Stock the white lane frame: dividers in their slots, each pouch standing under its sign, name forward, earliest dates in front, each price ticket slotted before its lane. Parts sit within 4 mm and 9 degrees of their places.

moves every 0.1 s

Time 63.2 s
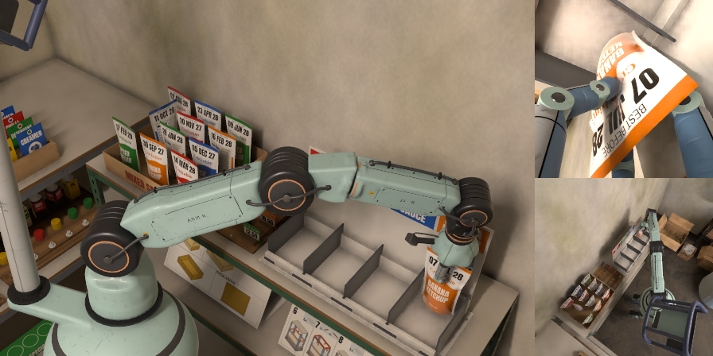C540 R594747467503599516562486577009t500487647i509507647m489505647e506677462

R500500501500498500500
R501501502500497500500
R501504502500497500500
R501506502500497500500
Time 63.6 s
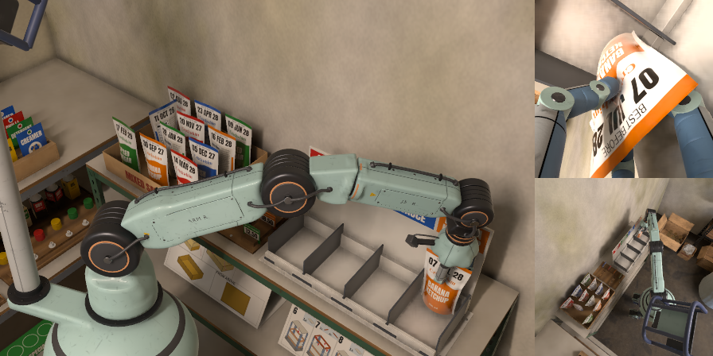C540 R595749467502599516559486580009t500487647i509507647m489505647e507678462

R501506501
R500507500
R499507500
R500505500
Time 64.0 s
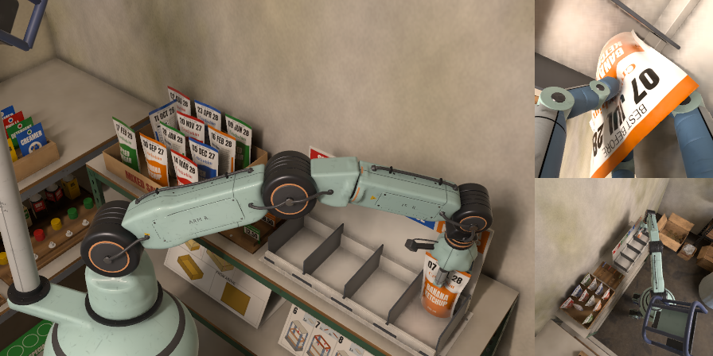C540 R595752468502599516558486580009t500487647i509507647m489505647e508680462

R500502500
hold
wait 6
R500501500
Rt500501498i498497497m504499497
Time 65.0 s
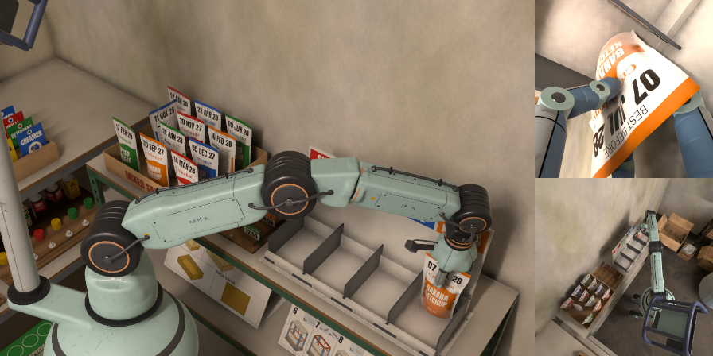C540 R595753468502599516558486580008t500487647i509507647m489505647e508680462

R500500500t500487500i512505500m490507500
Rt500476500i523511500m479514500
Rt500476500i524512500m477514500
hold
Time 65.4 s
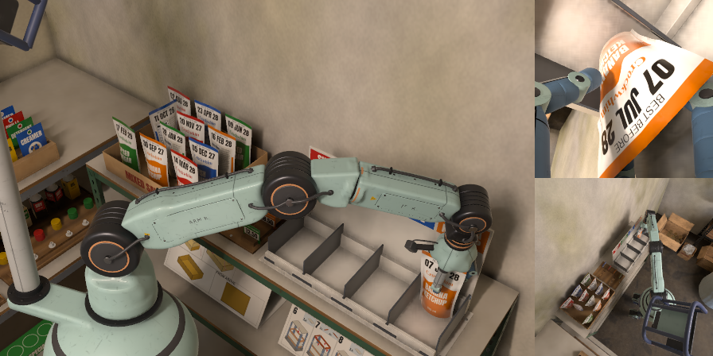C540 R595753468502599516558486580049t500466647i527516647m473516647e508680462

Rt500494499m492504499
Rt500499500
R500499500i501500500
R500493500
